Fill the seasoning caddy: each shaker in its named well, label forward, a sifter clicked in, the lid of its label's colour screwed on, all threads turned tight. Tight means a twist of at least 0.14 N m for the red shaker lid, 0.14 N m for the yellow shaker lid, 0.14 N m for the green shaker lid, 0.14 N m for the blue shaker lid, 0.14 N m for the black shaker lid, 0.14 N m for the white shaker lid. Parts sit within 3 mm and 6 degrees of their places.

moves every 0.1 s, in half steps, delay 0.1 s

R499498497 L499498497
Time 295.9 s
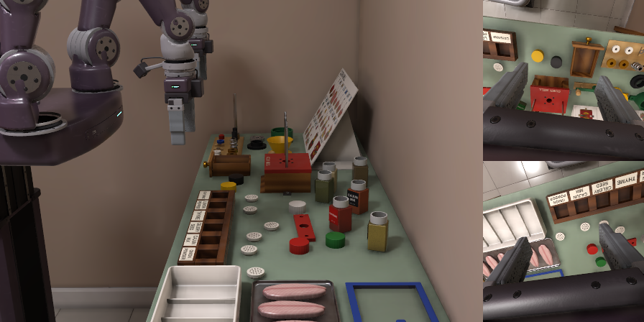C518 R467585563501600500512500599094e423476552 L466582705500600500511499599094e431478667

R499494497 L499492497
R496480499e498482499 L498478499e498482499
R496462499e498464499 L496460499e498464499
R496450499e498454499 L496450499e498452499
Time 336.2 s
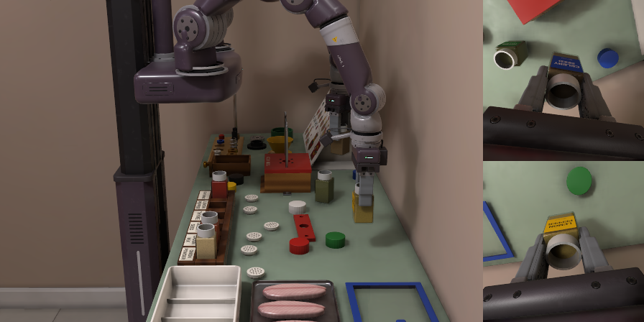C518 R564629571500600499505501600043e529514590 L567621678500600500566500575043e537501689

B451457500
L501500503 B449455500
B449456500
B452458499
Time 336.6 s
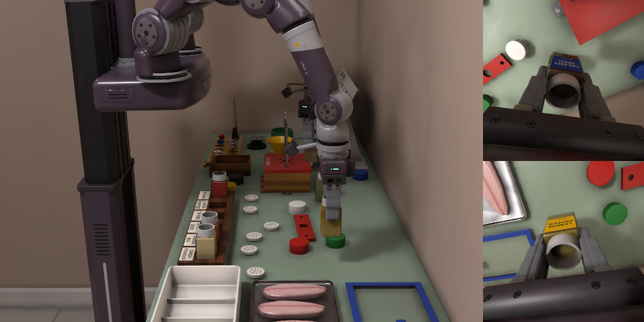C518 R543629553500600500505500600043e508514573 L546621660500600500566500575043e517502672

B456462499
B461466500
B468473500
B477480500
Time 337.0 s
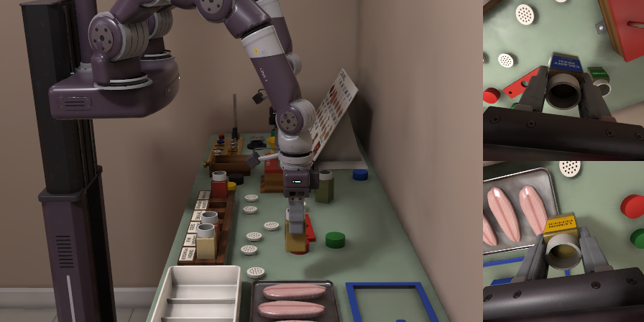C518 R523629537500600500505500600043e489514558 L526621644500600500566500575043e498502657

B486488500
hold
hold
hold
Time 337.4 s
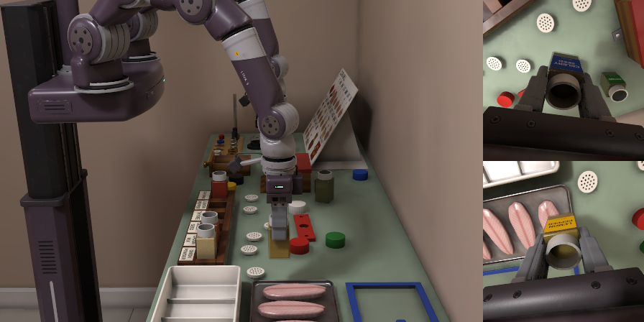C518 R516629532500600500505500600043e482514552 L519621639500600500566500575043e491502652

hold
hold
hold
hold
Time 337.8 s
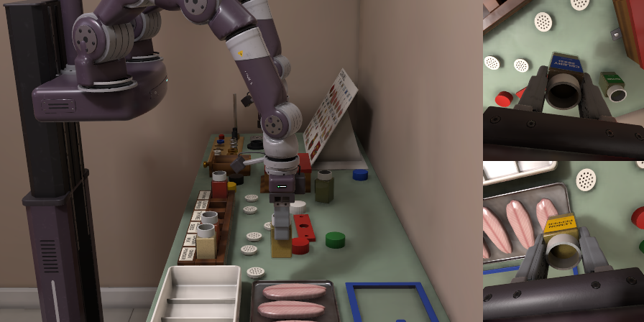C518 R517629532500600500505500600043e482514552 L520621639500600500566500575043e491502651

hold
hold
hold
L490504494500496500500
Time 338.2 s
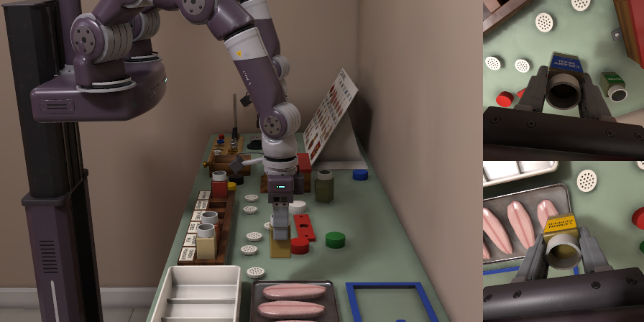C518 R516629532500600500505500600043e482514552 L520621639500600500566500575043e491502651

L479510483500492500500
L462516466500484500500
L445518448500476500500
L428522433500470500500
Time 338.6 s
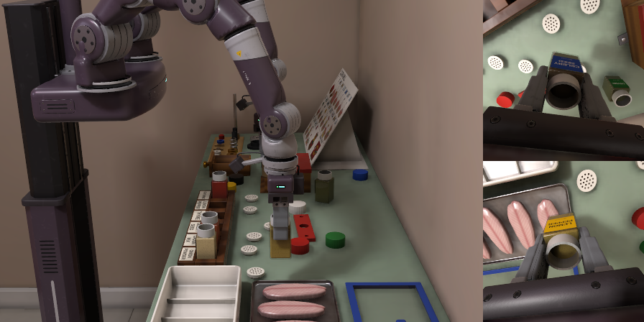C518 R516629532500600500505500600043e482514552 L516623635500600500561500579043e490503648

L417524422498464499500
L413524416498462499500
L411526415500462500500
L412526413500462500500
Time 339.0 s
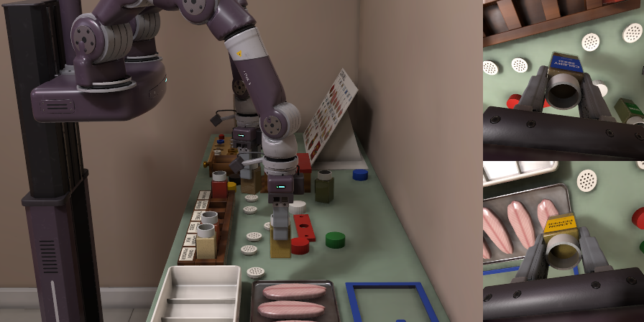C518 R516629532500600500505500600043e482514552 L501629619500600500541499591043e482506634

L413526416497462501500
L422524426497466501500
L434522439497470501500
L454516458498478499500
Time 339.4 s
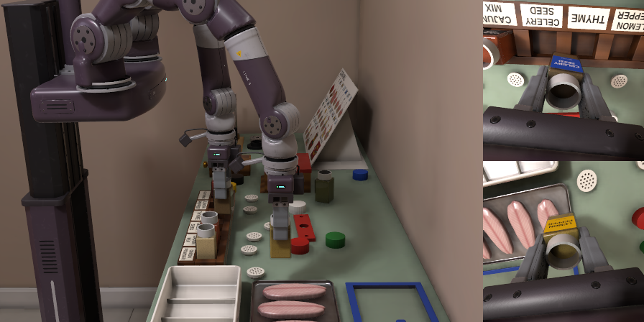C518 R516629532500600500505500600043e482514552 L484635601500600501515499599043e469512620

L472514474498488499500
L487506489
L494502498499498502500
L497498501
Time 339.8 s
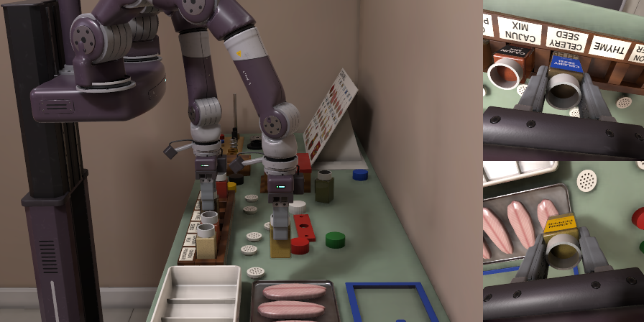C518 R516629532500600500505500600043e482514553 L477638594500600500505500600043e464515615

hold
L499496502
L504498501
L511498500
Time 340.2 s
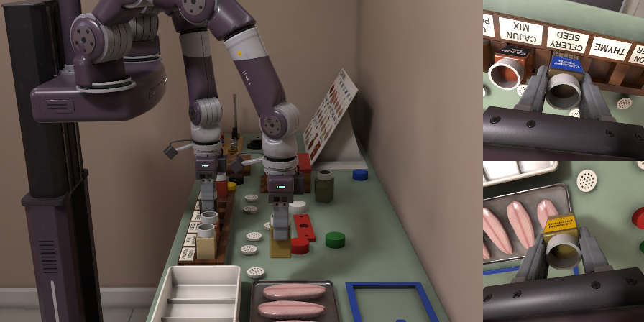C518 R516629532500600500505500600043e482514552 L477638594500600500504500600043e464515615

L508500501
L504504501
L499510502
L497516503
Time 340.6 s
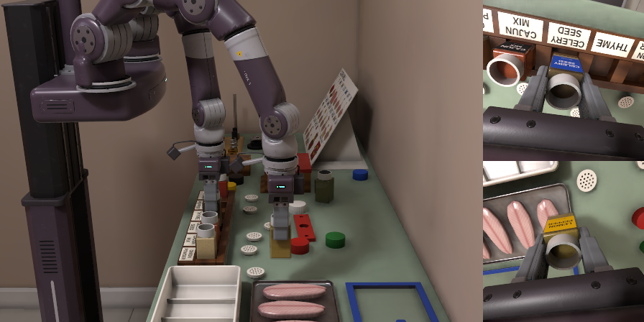C518 R516629532500600500505500600043e482514552 L479639594500600500504500600043e465516616

L497522503
L497524501
L499522502
L499516504
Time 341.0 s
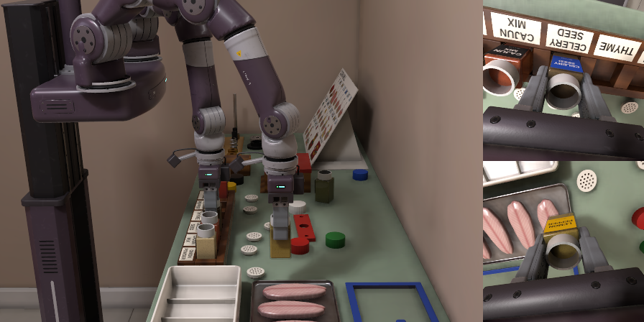C518 R516629532500600500505500600043e482514552 L479644594499600500504500600043e466521615

hold
L497500501
hold
hold
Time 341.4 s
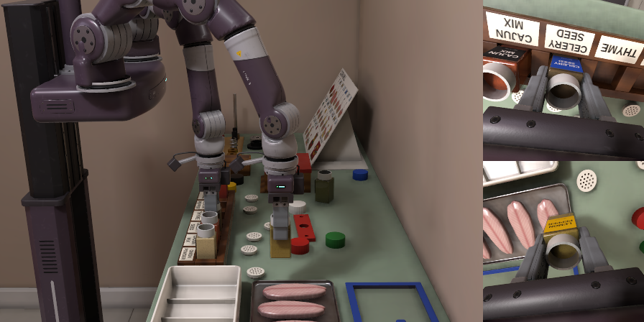C518 R516629532500600500505500600043e482514552 L479645594500600500504500600043e466523615

L499500502500498500513
hold
hold
hold
L504496501500502500500
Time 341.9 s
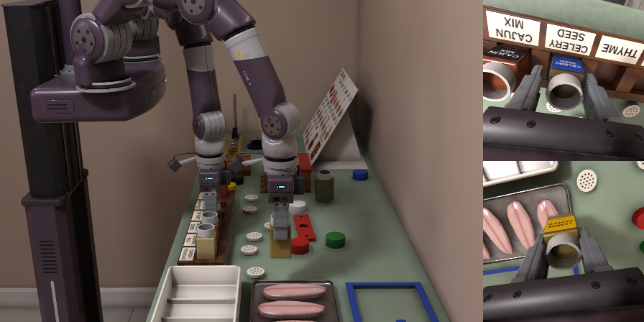C518 R516629532500600500505500600043e482514552 L479646594500600500503500600056e466523614

L516494502
L538492502498504499500
L565490504498508499500
R496494509 L587488509500512500500
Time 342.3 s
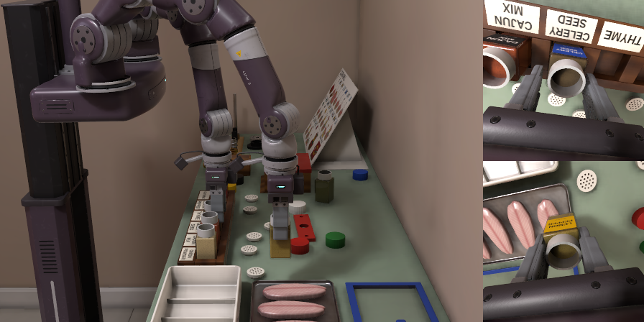C518 R516629532500600500505500600043e482514552 L484645594500600500506500600056e468523616

R492488520 L606486514500514500500
R484482541 L611486523501514498508
R472476566 L609486530501514498500
R461474592 L603486539501514498500
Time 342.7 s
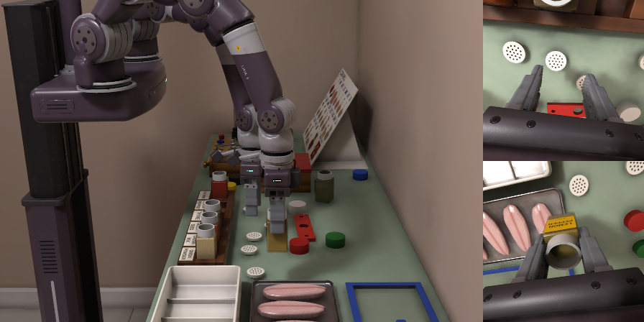C518 R514627538500600499505501600043e481511555 L507642598499600500516500599064e479525623

R456472612 L598484545498516499500
R451472625 L592484556498516499500
R448474630 L585486562501514498500
R448478632 L580486568501514498500
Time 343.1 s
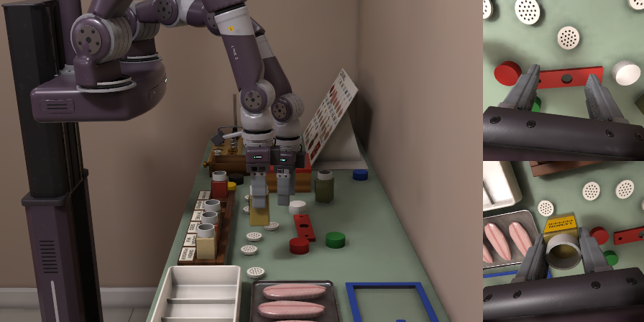C518 R505622561501600499505501600043e479502568 L527639608499600499527501596064e489529633

R448482630 L576486575501516498500
R448486630 L568486583501516498500
R449492628 L561490591501514498500
R447504629 L555490599499514497500
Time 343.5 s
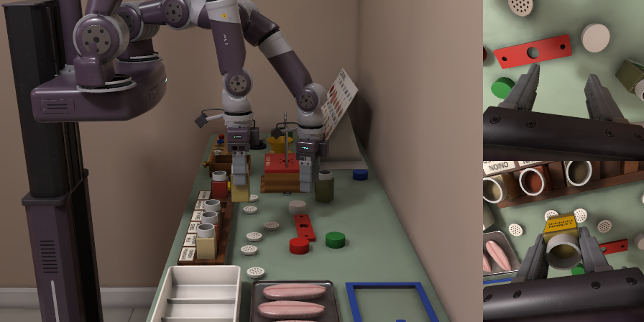C518 R495619588501600499505501600043e475495586 L543637624500600500537500593064e497531644

R448516630 L548492607500514500500
R450530626500498500500 L540494606500514500500
R452542621 L531498596501512498500
R459550604502500501500 L520500575501508498500
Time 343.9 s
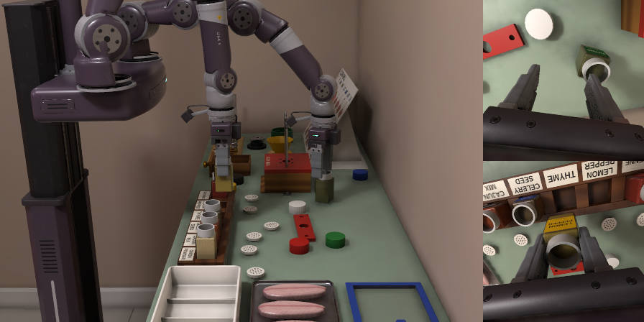C518 R485623614500600498504502600043e471497606 L552636646499600499546501589064e502532658

R464556580 L511500549503506499500
R477554553 L504500527
R487546527 L501498509
R494532510 L498498499500500500500
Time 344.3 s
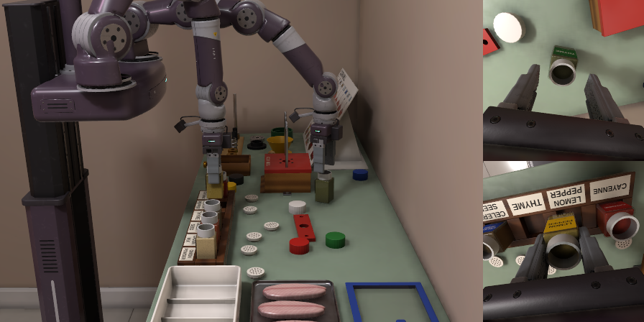C518 R479634630500600499504501600043e469508621 L555636656500600500550500587064e504532665

hold
R498502499
Re494502493 Le500500500
hold
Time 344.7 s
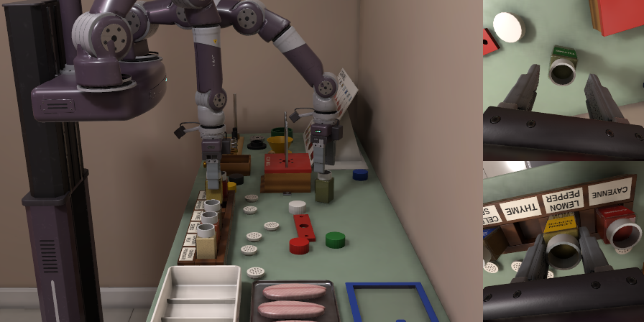C518 R479638630500600500504500600043e469512623 L555636656500600500550500587064e504532665

hold
hold
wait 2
R499500497
L499498497
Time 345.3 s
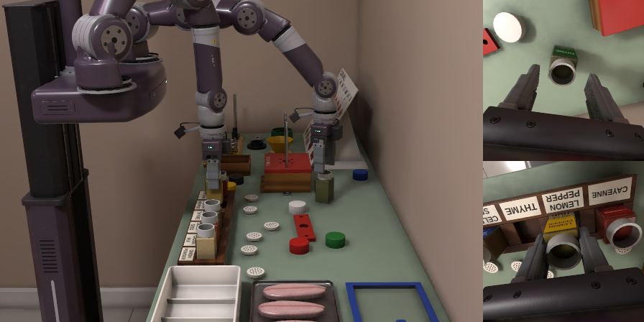C518 R479638630500600500504500600043e468512622 L555636656500600500550500587064e504532665

hold
hold
hold
R504498506 L498516499
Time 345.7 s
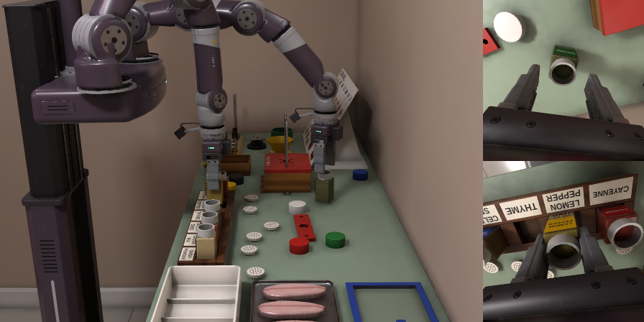C518 R479638630500600500504500600043e469512622 L555636655500600500550500587064e504533665

R510500513 L496536499
R509502510 L496550499
R504504506 L498550499
R498510499 L498540499
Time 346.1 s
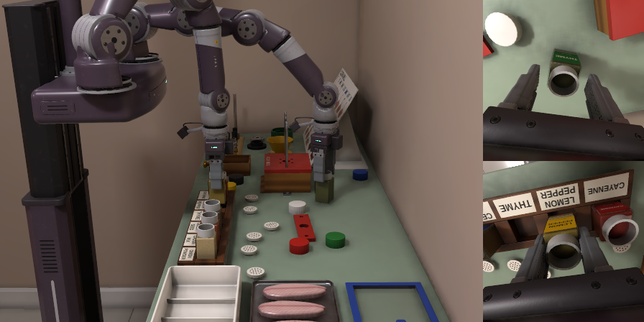C518 R481638632500600500504500600043e469513623 L555644655499600500550500587064e504539665

R496516499 L498522499501500498472
R498522499 L498508499
R498524499
R498520499
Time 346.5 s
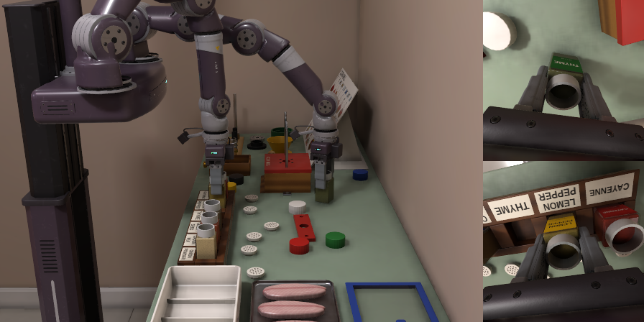C518 R481643632500600500504500600043e470516624 L555649655500600500550500587043e503546665

R498516499
hold
L498500499500500500490
hold
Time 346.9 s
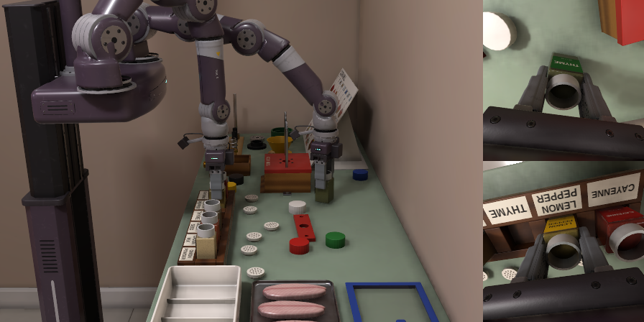C518 R481645632500600500504500600043e471520624 L555649655500600500550500587043e503546665

hold
hold
hold
R498500499500500500513
